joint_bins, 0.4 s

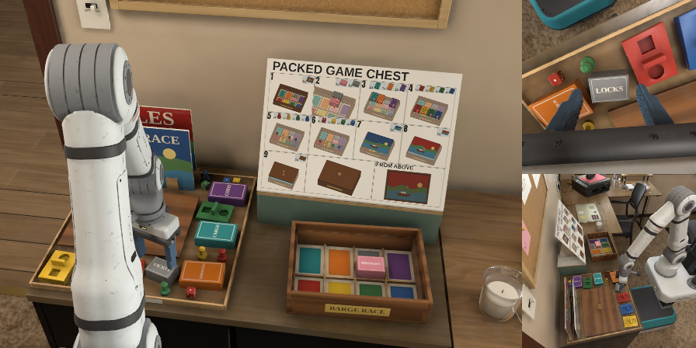R joints -11 18 136 0 26 -151, 409 65 80, 0 0 -100, 31 95 0, 66. Torso joints 439. Base. Camera -395 -282 1007, 76 12 -64, 15 -99 0

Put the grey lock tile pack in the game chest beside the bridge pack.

129 145 131 131 107 122 153 128 128 128 128
